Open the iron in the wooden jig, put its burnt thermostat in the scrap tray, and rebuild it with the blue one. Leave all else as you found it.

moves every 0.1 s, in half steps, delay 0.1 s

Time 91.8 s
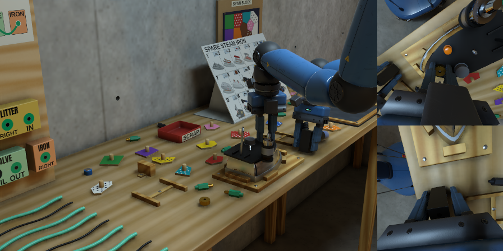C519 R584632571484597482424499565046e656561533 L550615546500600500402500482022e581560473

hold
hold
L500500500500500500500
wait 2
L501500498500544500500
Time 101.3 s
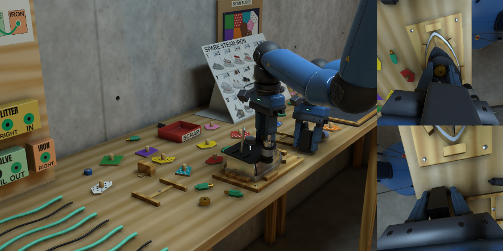C519 R584632571484597482424499565046e656561533 L550615546500600500537500407031e581560473

L501500498500604500500
L501500498500604500500
L500500500500602500486
L500500500500602500500
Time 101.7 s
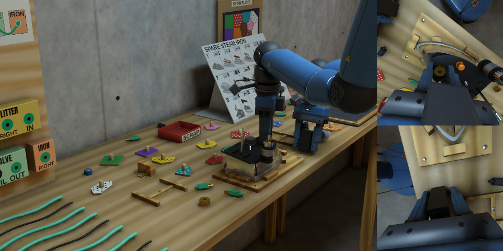C519 R584632571484597482424499565046e656561533 L550615546500600500461500408031e581560473

L500498500500588500500
L500498500500512500500
L500498500500432500500
L500498500500396500500
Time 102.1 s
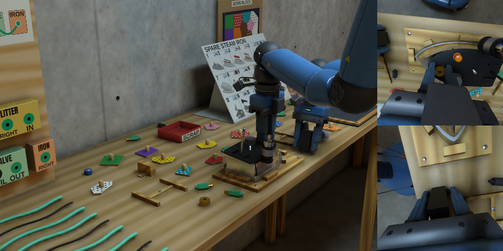C519 R584632571484597482424499565046e656561533 L550615546500600500435500424024e581560473

L500498500500390500492
L500498500500390500500
L500498500500390500500
L500498500500390500500
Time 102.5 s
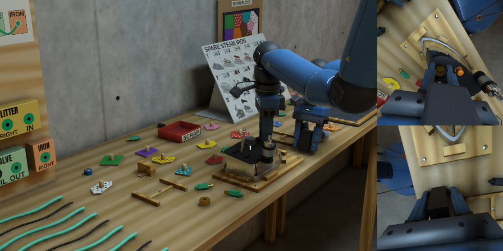C519 R584632571484597482424499565046e656561533 L550615546500600500512500401024e581560473

L500498500500390500500
L500498500500390500500
L500498500499390502500
L500498500499390502500
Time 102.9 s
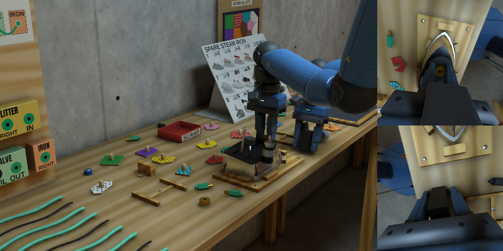C519 R584632571484597482424499565046e656561533 L550615546500600500582500442024e581560473

L500498500500390500500
L500498500500390500500
L500498500500390500500
L500498500500390500500
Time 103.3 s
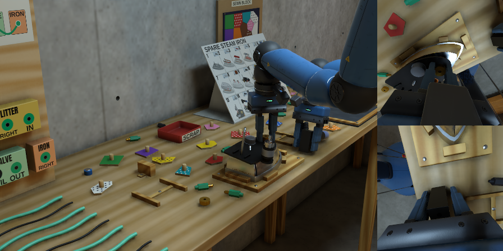C519 R584632571484597482424499565046e656561533 L550615546500600500598500522024e581560473

L500498500499390502500
L500498500499390502500
L500498500499388502500
L500498500500390500500
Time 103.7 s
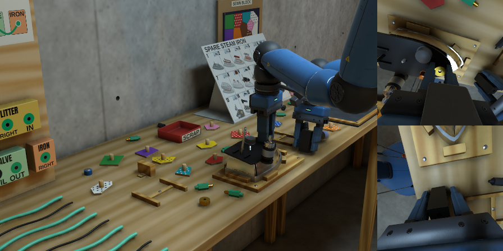C519 R584632571484597482424499565046e656561533 L550615546500600500549500587024e581560473

L500498500499390502500
L500498500499390502500
L500498500500390500500
L500498500500390500500
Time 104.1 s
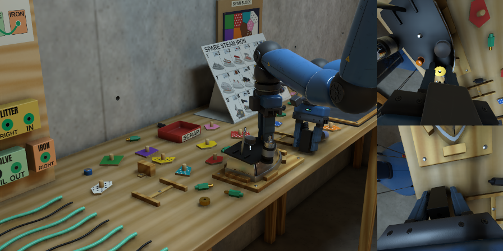C519 R584632571484597482424499565046e656561533 L550615546500600500468500595024e581560473

L500498500500390500500
L500498500500390500500
L500498500499390502500
L500498500499388502500
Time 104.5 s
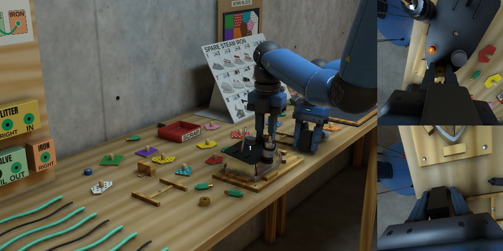C519 R584632571484597482424499565046e656561533 L550615546500600500408500540024e581560473

L500498500500396500510
L500498500500436500507
hold
hold
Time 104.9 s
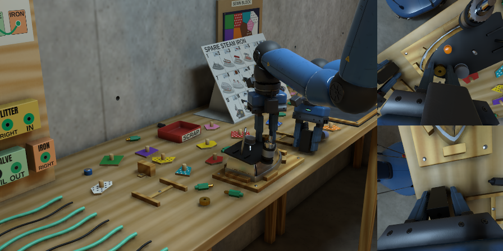C519 R584632571484597482424499565046e656561533 L550614546500600500402500481033e581560473

L498502499500500500500
hold
hold
L501500498
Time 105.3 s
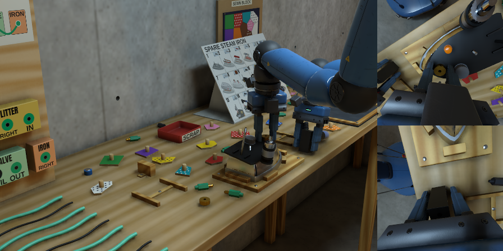C519 R584632571484597482424499565046e656561533 L550615546500600500402500481031e581560473

hold
hold
hold
L500500500500546500500
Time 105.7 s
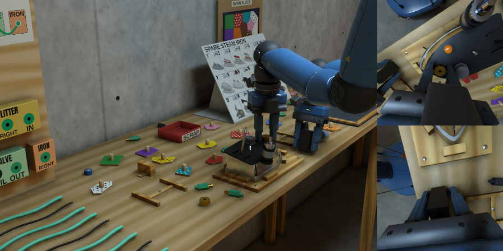C519 R584632571484597482424499565046e656561533 L550614546500600500402500481031e581560473

L498500499500594500500
L500500500500608500500
L502502501500610500500
L501502503498610499500
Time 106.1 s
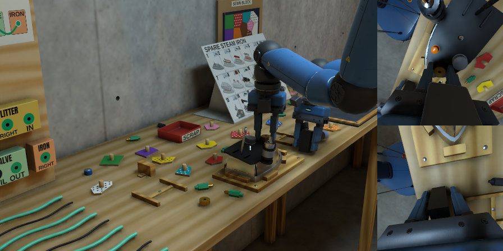C519 R584632571484597482424499564046e656561533 L550614546499600500410499545031e581560473

L501500503498610499500
L500500500501610498500
L500500500501612498500
L500500500500612500500
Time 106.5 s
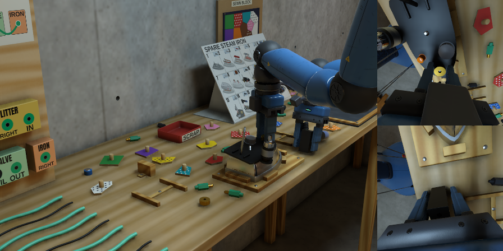C519 R584632571484597482424499565046e656561533 L550615546500600500473500596031e581560473

L502500501500610500500
L502500501498610499500
L500500500498610499500
L500500500501610498500
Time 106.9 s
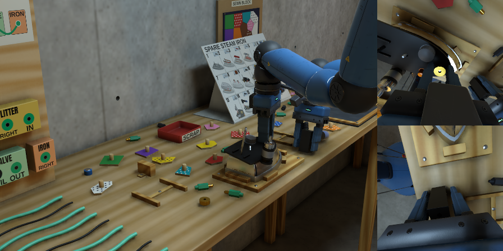C519 R584632571484597482424499565046e656561533 L550615546500600500554500584031e581560473

L500500500501610498500
L500498500500610500500
L500498500500610500500
L500500500500610500500
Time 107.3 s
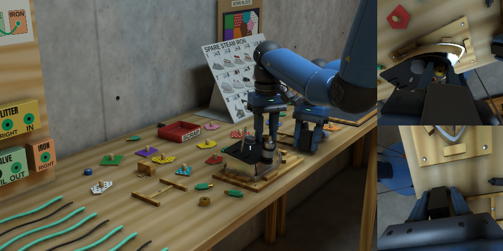C519 R584632571484597482424499565046e656561533 L550614546500600500599500516031e581560473

L499502502500610500500
L501502503500610500500
L502500501500610500500
L500500500499612497500
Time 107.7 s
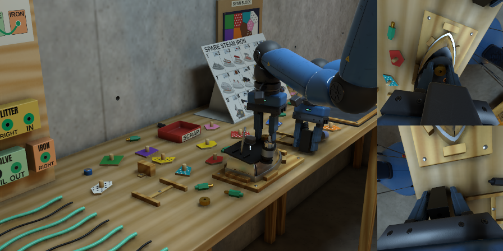C519 R584632571484597482424499565046e656561533 L550615546499600500578500438031e581560473

L500500500499612497500
L500500500500610500500
L502502501500610500500
L502502501501610498500
